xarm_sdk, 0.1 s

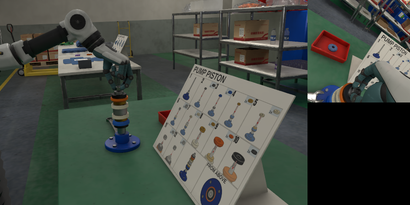R 579 -462 1006, -1 0 -100, 93 -37 -1, 10, tips 17 34 123, 23 58 124, 5 60 124, -9 40 59, -21 39 54. Base. Camera 333 -1316 1209, 38 88 -29, 91 -40 -4
arm.set_servo_cartesian([578.7, -461.7, 1005.8, -179.5, 0.2, 68.5])
arm.set_gripper_position(90)
arm.move_thumb(17.0, 33.7, 123.3)
arm.move_index(23.4, 57.9, 123.9)
arm.move_middle(5.4, 59.9, 123.9)
arm.move_ring(-9.4, 40.0, 58.7)
arm.move_little(-21.0, 39.4, 53.6)
base.move(0.0, 0.0, 0.0)

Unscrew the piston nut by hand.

arm.set_servo_cartesian([578.7, -463.7, 1006.0, -179.7, -0.3, 96.2])
arm.set_gripper_position(0)
arm.move_thumb(15.0, 50.1, 117.3)
arm.move_index(22.3, 52.9, 122.4)
arm.move_middle(5.6, 53.4, 121.4)
arm.move_ring(-10.4, 41.0, 57.1)
arm.move_little(-20.9, 40.4, 52.0)
base.move(0.2, -0.1, 0.0)
